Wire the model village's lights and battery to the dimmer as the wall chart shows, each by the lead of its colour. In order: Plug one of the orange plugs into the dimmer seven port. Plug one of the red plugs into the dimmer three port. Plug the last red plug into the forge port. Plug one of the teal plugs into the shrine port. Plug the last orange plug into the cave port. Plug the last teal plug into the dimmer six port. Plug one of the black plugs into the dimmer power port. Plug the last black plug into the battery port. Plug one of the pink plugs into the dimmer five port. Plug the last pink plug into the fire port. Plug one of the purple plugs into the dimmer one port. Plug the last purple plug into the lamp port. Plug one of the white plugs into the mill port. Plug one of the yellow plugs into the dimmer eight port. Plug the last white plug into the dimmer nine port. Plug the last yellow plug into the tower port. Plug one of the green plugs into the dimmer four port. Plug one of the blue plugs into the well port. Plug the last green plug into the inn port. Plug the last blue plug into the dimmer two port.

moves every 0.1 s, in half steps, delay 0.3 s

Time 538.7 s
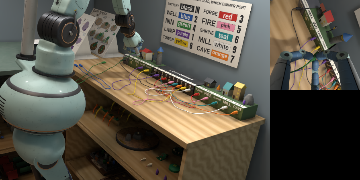C520 R513597673533575557593484468011t500486632i511506632m488507633e464479596

R569526410511514506500
R570532413511514506500
R569540415509514505500
R567544420509514503500
R560546428509512503500
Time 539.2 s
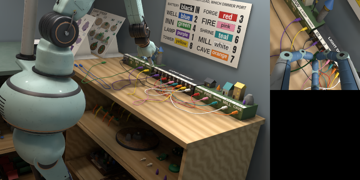C520 R533602649536571560589493455011t500486632i511506632m488507633e475479586

R547546447508510503500
R519536490506508502500
R493528531
R485524552500502500500
R489526553
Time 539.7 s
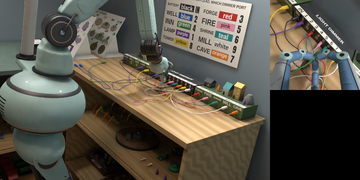C520 R548613631540568562584501446011t500486632i511506632m488507633e492489580

R504530542
R518534528
R519528518
R516518510t500503498i496499498m505497497
R509508505
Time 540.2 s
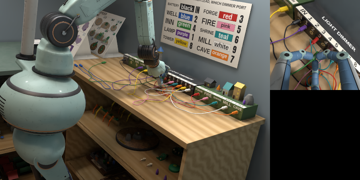C520 R547622643540567562583502444011t500486632i511506632m488507633e495496588

hold
R500500500
hold
hold
R509498505
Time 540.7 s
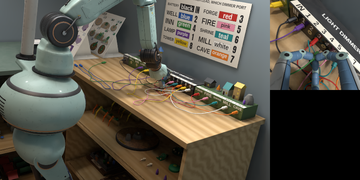C520 R550625645540567562583502444009t500486632i508505631m488508633e497501590

R515496512502500501500
R513498511
R510500508
R509500505t500505498i498498499m506496496
R505498504501500498500m506495496
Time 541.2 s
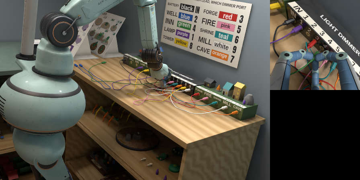C520 R551625646540567562583503444009t500486632i508505630m488508633e498501591

R503498503505504491500t500505497i498498498m507495495
R501500503510508484500t500506497i498498498
R502500501513510481500i498499499
R502498501513510481500
R502498501513510481500
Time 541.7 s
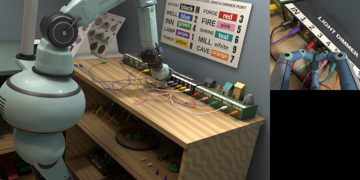C520 R553625647544564563582501442007t500486633i506504629m488508633e498502591

R502500501511510483500
R502500501507506488500
hold
hold
Rt500507496i498499498m509494494
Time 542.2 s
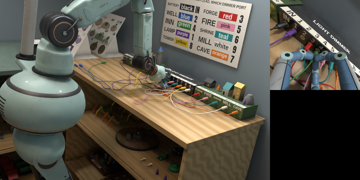C520 R553624647559549565576495435007t500487633i506503629m488508633e500508595

Ri496498497m510493493
R503500503t500508495
R505500504
R507502505
R509502505
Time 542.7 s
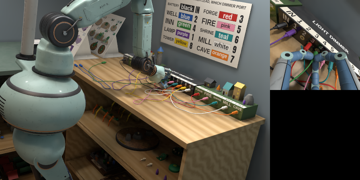C520 R553624647560547565575494435007t500487633i505503629m488508633e500509596

hold
R506500506
hold
hold
R505500504
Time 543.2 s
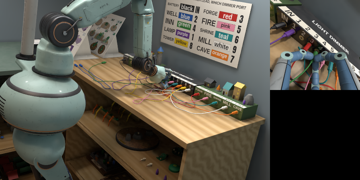C520 R554624647560547565575494435006t500487633i505503628m488508633e500509596

Ri497498499
R503500503t500506496i499499500m508494494
R501500503t500500499i505503503m502497498
R499500502t500497499i509505504m498500499
Ri510506504
Rt500497500i506504503m497500500
R500500500
R495500496
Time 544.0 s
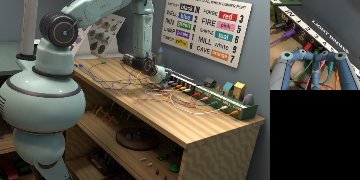C520 R554624647560547565575494435009t500486633i508505630m488508633e500509596

R490500492t500498501
R489502494503496499500m499501500
R491504497503492499500t500500501
Rt500501500
hold
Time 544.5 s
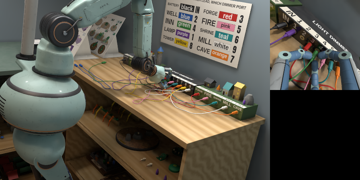C520 R553624647560547565575494435017t500483633i514509633m485508632e500509596

Rm498500501
Rt500506500i495497500m503498501
hold
Rm504497500
Rt500505500i495497500m504497500
R500500500501500498500t500505500i495497500m504497500
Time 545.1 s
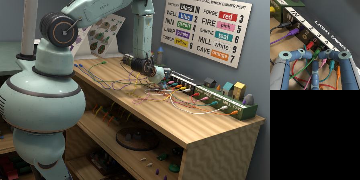C520 R552625647558546567578494437017t500483633i514509633m486509632e501509595

Rt500505499i495497499m504497500
Rt500501499i499499499m501499499
Rt500504496i495497496m505497496
Rt500507495i493495494m508495494
Rt500508495i491494493m509494493
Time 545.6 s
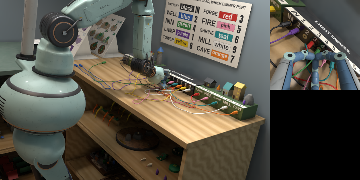C520 R551625646558546567578494437004t500491634i507505634m491506634e501510595

R505500504
R510500508
R516500510
R517502511
R517502512
R515500512
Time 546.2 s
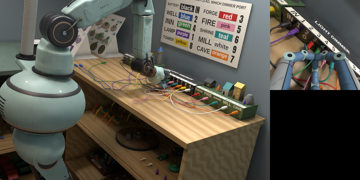C520 R552625647558546567578494437001t500491634i505503631m490506633e501510595

R514498509
R514500509
hold
hold
R507502505
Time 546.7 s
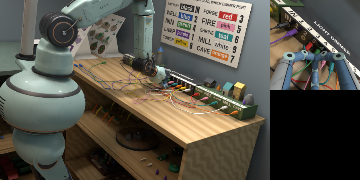C520 R553625647558546567578494437001t500491633i504503631m490506633e501510595

R502502501i494496496
R500502500t500504497i498499498m506497496
Rt500497498i505503500m499500498
Rt500492499i510506501m495503499
R502500501t500491500m494503500
Rt500492501m493504501
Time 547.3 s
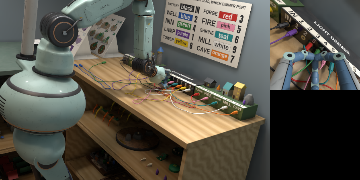C520 R553625647558546567578494437001t500491633i505503632m490506633e501510595

hold
Rt500497500i502501500m495503501
hold
R497502497m495502502
R493502495t500499501
R487498489i499499500m497501501
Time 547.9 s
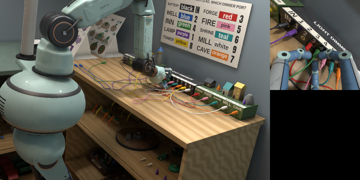C520 R553624648558546567578494437018t500481632i514509633m486508632e501510595

R479494486t500503499i497498498m502498499
R484496490t500506497i494496496m506496496
Rt500506497i493496496m507495496
Rt500500501i502501501m498501501
Ri505503503m496502503
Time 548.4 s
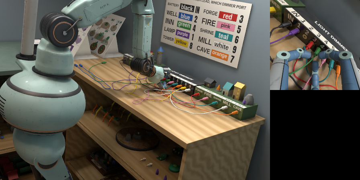C520 R551624646558546567578494437020t500480633i514508632m485510632e501509595

R499498497t500493502i509505503m492505503
R491490490
R478480484m496502501
R462466476500498500500
R446456472498494499500
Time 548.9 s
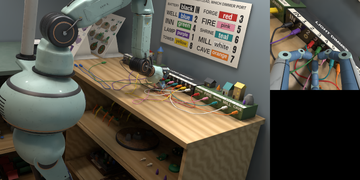C520 R550624645558546567578494437018t500482632i515508632m485508632e501509594

R426456492493482495500
R412460519489468494500
R401468538486458491500
R393474548483452489500
R389478553481450489500
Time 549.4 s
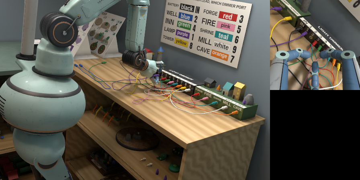C520 R537614640554547570581491442027t500478632i518511632m482510633e495498591

R386482556483448489500
R386488556483448489500
R388492555483448489500
R386498556480448491500
R388502557480448491500
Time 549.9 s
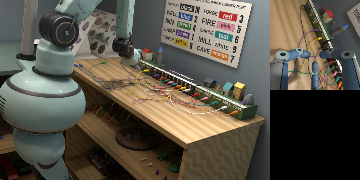C520 R508607653527554579596477483027t500478632i519511632m482510633e481487593

R388508557481448489500
R388512557483448489500
R388516557482448491500
R390522556482450491500
R392528557483452489500
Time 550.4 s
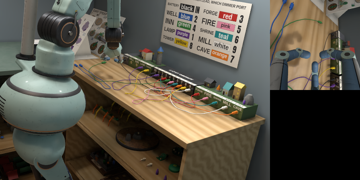C520 R476608668497567574589468533027t500478632i519511632m482510633e467482599

R398532552484454490500
R423540542488466493500
R448546532491478497500
R474540518496488499500
R490528509
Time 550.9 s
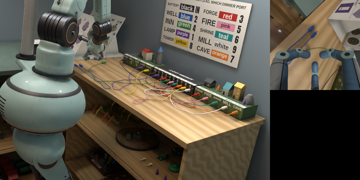C520 R446614682474579555561469573027t500478632i519511632m482510633e455485611

R497514503
hold
hold
hold
R493506519
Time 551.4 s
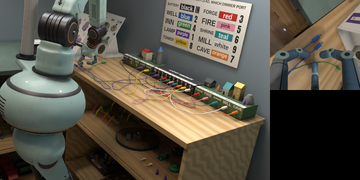C520 R438624687470582549552471580027t500478632i519511632m482510633e453493619

R484512537
R482516544
R486520539
R492520527
R500518517
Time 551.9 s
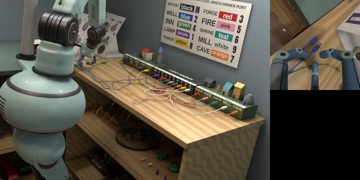C520 R436625690470582549552471580027t500478632i519511632m482510633e451495622

R512512515
R518504515
R514504509
R504506501
R498508493t500500501
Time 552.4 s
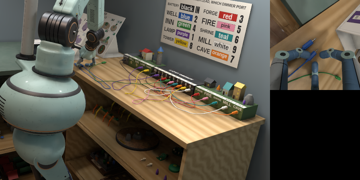C520 R435630698470582549552471580027t500478632i519511632m482510633e451501626

R498510489t500500501
hold
Rt500497502
R499508496t500496502m498498500
Rt500495503
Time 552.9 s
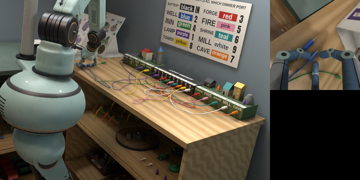C520 R437630698470582549552471580025t500481631i519511632m482512633e452501627

hold
Rt500494503m498497500
Rt500493503m497497500
Rt500502502i496498500m502495500
Rt500503501m503496500
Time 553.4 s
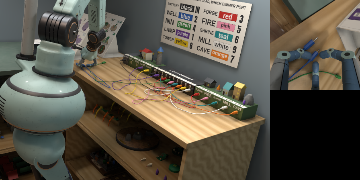C520 R436631698470582549553471580025t500482631i519511632m483512632e452501627

Rt500504501
Rt500504500i496498500m504497500
Rt500504500i496498500m504497500
Ri496498500m504497500
R499506502t500499500i496498500m501498500
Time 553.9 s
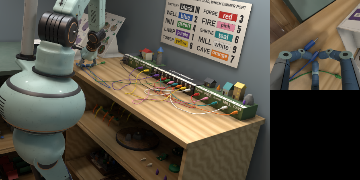C520 R436631697470582549553471580018t500484632i515509632m485510632e452501627

Ri496498500m499499500
Rt500501500i499499500m501497499
Rt500503499i497498498m504496497
Rt500504499i496498497m505496497
R499498502t500504498
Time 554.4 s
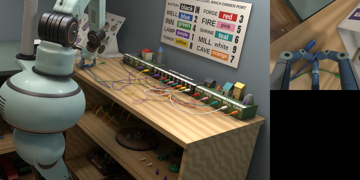C520 R437631697470582549553471580012t500486632i511507632m488509633e452501627

R499490502i496498497m506495496
R500480500t500505497i497498498
R498474499t500504498i499499500m504495497
R500472500
R500476500
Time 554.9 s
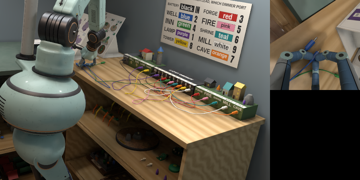C520 R436630697470582549552471580009t500486633i508505630m488509633e451501626

R500484500
hold
hold
hold
hold
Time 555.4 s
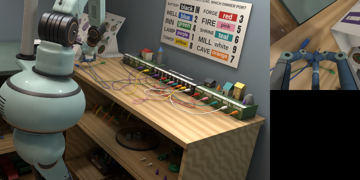C520 R436623697470582549552471580008t500486633i507504630m489509633e451496623

hold
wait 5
R506488502
R514474503
R526460505500508500500m504496497
R538454507502520501500i499500499
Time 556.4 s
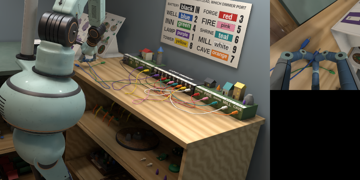C520 R436623697470582549552471580007t500487633i507504630m489509633e451496623

R543460509504532499500
R545472512505540498500t500504497i499499499
R543482511503540497500
R537486509503536499500m505495496
R533490508503532499500t500505497i499499499
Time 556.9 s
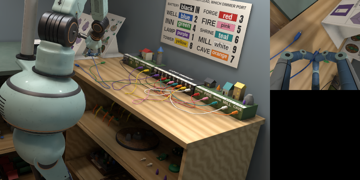C520 R444614699477581554563470572007t500487633i507504629m489509633e452490617

R530492506503528499500i498499499
R527494508503526499500
R525496507503524499500m505494496
R525496507503524499500
R526496505503524499500
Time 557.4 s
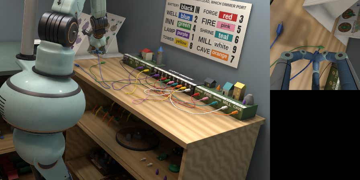C520 R455610702496579561582468547007t500487633i507504629m490509632e450487615

R526498505503524499500i500500501
R527500508503524497500
R529500508503528497500
R533502508503532499500
R537504509504536499500
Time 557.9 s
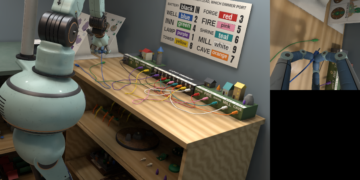C520 R462609703511578562590466527006t500487633i506503628m490509633e449488616

R543506511505540498500
R550510514505546498500
R557516514505554498500m505493495
R562524516505560498500
R565530519505562498500
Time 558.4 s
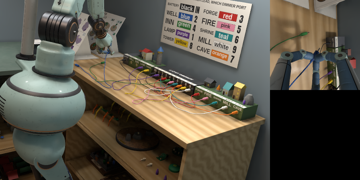C520 R471610706527576559594465502007t500487633i506503629m490509633e448491619

R561534520505556498500
R555538520505546498500
R546540521505528498500
R535538521t500506496i500501501m504492495
R525528518501502498500
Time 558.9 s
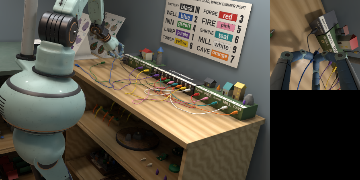C520 R489617710556573538579465450007t500487633i506503629m490509633e448504629

R517518512
R509510505t500504497i502502502m502493496
Rt500505497i500500501m504494497
hold
hold
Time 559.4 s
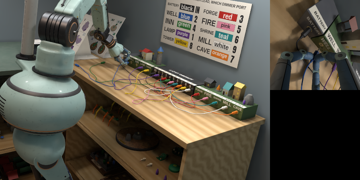C520 R498625715562572531572465440007t500487633i506504629m490509633e451516635

R500498506502504501500
R502498511502508501500
R507500511
R508500507
R507498505
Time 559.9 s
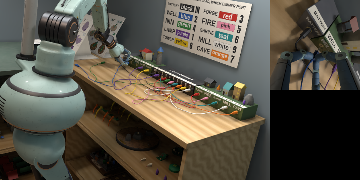C520 R498625715562572531571465439007t500487634i507504630m490509633e451517636

R506500502501500498500
R504500501505494491500
R502498501509490482500
R499498502512488479500
R499500502514486479500
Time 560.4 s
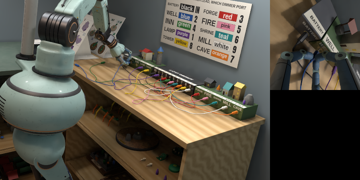C520 R500625717563572530570466437007t500487634i507504630m490509633e452519637

R499500502512486479500t500504498i501500501m503495497
R499498502512486479500
hold
R500500500504496495500
hold
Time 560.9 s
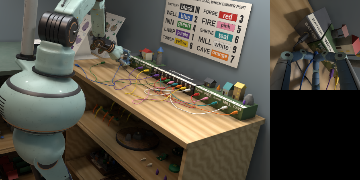C520 R500624718570556544570459441007t500487633i506504630m490509633e451520637

R502502501500500500500
R501500503
hold
Rt500505497i499500499m505494496
Rt500506496i497499498m506493495
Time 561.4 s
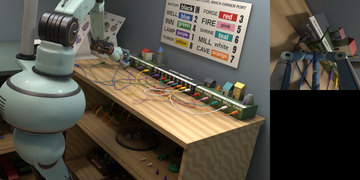C520 R500624718571550549570457442008t500487634i507504631m489509634e451521638

Rt500508495i496498496m509492493
Ri495497496m510492492
R504500501t500509494m510491492
R505500504
R505500504
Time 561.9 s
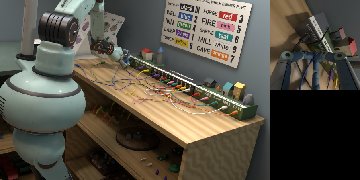C520 R500624718571550549570457442006t500487634i505503629m489510634e451521638

R505500504
R507500505
R509500505
hold
hold
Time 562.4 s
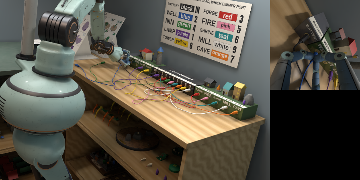C520 R500624718571550549570457442006t500487634i504503628m489510634e451521638

hold
R502500501
R500500500t500506496i500499500m507493494
Rt500500498i506503503m501496497
Rt500497499i509505504m497498499
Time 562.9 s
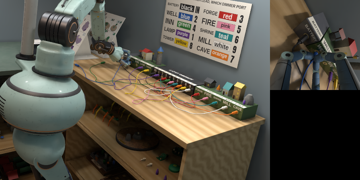C520 R501624719571550549570457442006t500487634i504503628m489510634e451521638

Rt500496499i510506504m496499499
R498502499i506504502m496499499
Rt500498500i503502501
R498500499m499500500
R493500495
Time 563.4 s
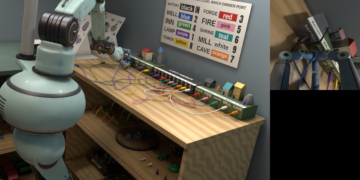C520 R501624719571550549570457442013t500485633i511506632m487508633e451521638

R488500491m501500500
R490502492500496500500m501500500
R496504494500492500500t500501500
R499504496
hold
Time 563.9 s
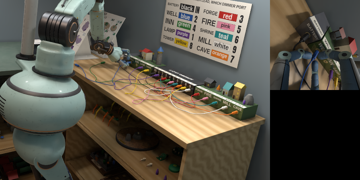C520 R499624717571550550570457443018t500483633i514508632m485508632e450520638

hold
Rt500505500i496498500m504498500
hold
Ri496497500m504498500
Rt500504500i496497500m504497500
Rt500504500i496497500m504497500
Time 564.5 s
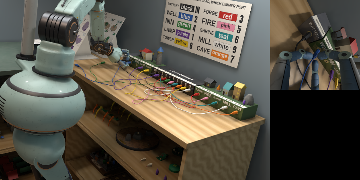C520 R499625717570550552572457445013t500486632i513508633m487508632e451520637

Rt500504500i496498500m504497500
Rt500499500i495498500m500500499
Rt500501499i499500499m502499498
Rt500504497i496498497m505497496
Rt500506497i495497496m507496496
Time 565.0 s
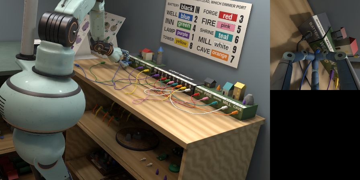C520 R499625717570550552572457445004t500490634i508504633m491506634e451520637

Ri495497496
R507500505
R512500509
R515500512t500505496i496498497m507495495
R517500512t500506496m508495494
